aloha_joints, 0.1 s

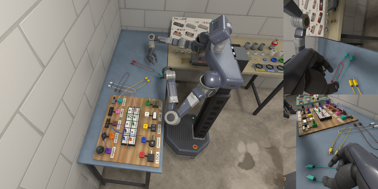R joints 60 61 -68 51 106 -103 -47, 443 -320 111, -53 41 -75, 61 79 0, 13, tips 15 27 124, 15 67 126, 6 43 74, -10 40 66, -21 39 60. L joints 33 57 -81 119 65 -61 -55, 365 -65 192, 54 -31 -78, 49 87 0, 13, tips 15 -27 124, 15 -67 126, 6 -44 74, -10 -40 66, -22 -39 59. Torso joints 649. Base. Camera 413 996 1289, 7 -61 -79, -99 -12 0
[0.581, 0.996, -1.421, 2.085, 1.133, -1.063, -0.955, 0.14, 0.015, -0.027, 0.124, 0.015, -0.067, 0.126, 0.006, -0.044, 0.074, -0.010, -0.040, 0.066, -0.022, -0.039, 0.059, 1.047, 1.071, -1.185, 0.890, 1.855, -1.791, -0.823, 0.13, 0.015, 0.027, 0.124, 0.015, 0.067, 0.126, 0.006, 0.043, 0.074, -0.010, 0.040, 0.066, -0.021, 0.039, 0.060, 0.649, 0.000, 0.000, 0.000]

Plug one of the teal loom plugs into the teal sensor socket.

[0.580, 0.996, -1.421, 2.086, 1.131, -1.063, -0.952, 0.14, 0.015, -0.027, 0.124, 0.015, -0.067, 0.125, 0.006, -0.044, 0.073, -0.010, -0.040, 0.066, -0.021, -0.039, 0.059, 1.077, 1.035, -1.195, 0.936, 1.836, -1.772, -0.811, 0.14, 0.016, 0.027, 0.125, 0.015, 0.067, 0.125, 0.006, 0.044, 0.073, -0.010, 0.040, 0.066, -0.021, 0.039, 0.059, 0.649, 0.000, 0.000, 0.000]
